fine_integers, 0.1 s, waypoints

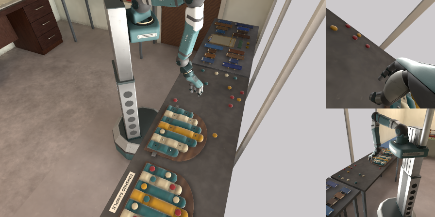R 307 -328 88, 0 0 -100, 58 -82 0, 23, tips 15 21 125, 15 73 125, 7 44 74. Base. Camera -189 -1177 997, 21 64 -74, 96 -29 2
30738,-32809,8800,-29942,-9493,53,2274,1503,2068,12464,1533,7316,12544,652,4367,7372,0,0,0

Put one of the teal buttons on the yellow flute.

37603,-26846,8411,-28738,-12620,-59,2294,1510,2094,12472,1509,7297,12554,649,4371,7316,0,0,0
